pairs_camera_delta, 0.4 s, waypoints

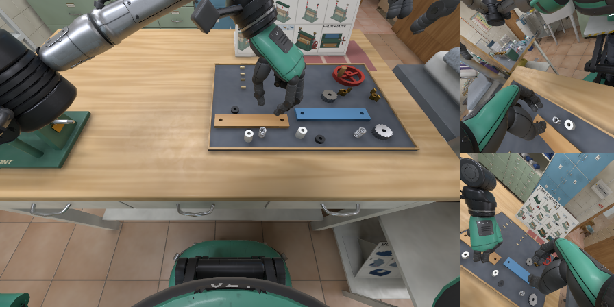R 237 -183 221, 0 50 87, -9 -86 50, 26, tips 15 27 124, 23 67 126, 6 68 126, -10 40 67, -21 39 60. L 86 -106 364, 0 49 87, -86 -44 25, 26, tips 15 -26 124, 24 -67 125, 6 -67 125, -10 -40 66, -22 -39 59. Base. Head 0 46. Camera 380, 0 -50 -86

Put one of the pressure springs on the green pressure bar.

R: position x=+0 y=+0 z=+0 grip=+1 thumb thumb_x=+0 thumb_y=+0 thumb_z=+0 index index_x=+0 index_y=+0 index_z=+0 middle middle_x=+0 middle_y=+0 middle_z=+0 ring ring_x=+0 ring_y=+0 ring_z=+0 little little_x=+0 little_y=-1 little_z=+0 | L: position x=-1 y=+43 z=+74 rotation rx=+0.1 ry=+0.8 rz=+0.1 grip=+1 thumb thumb_x=+0 thumb_y=+0 thumb_z=+0 index index_x=+0 index_y=+0 index_z=+0 middle middle_x=+0 middle_y=-1 middle_z=-1 ring ring_x=+0 ring_y=+0 ring_z=+0 little little_x=+0 little_y=+0 little_z=+0 | base forward=+0 left=+0 turn_left=+0.0
